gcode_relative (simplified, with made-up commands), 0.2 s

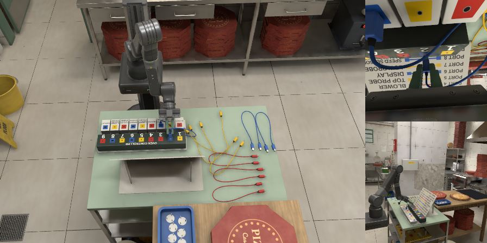R 529 177 102, 82 0 -57, -1 100 -2, 14. Base. Camera 1491 225 1536, -58 1 -81, 3 100 -1

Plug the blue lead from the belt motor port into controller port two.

G91 G1 X0.5 Y0.3 Z-1.4 A0.0 B0.0 C0.0 S0.0
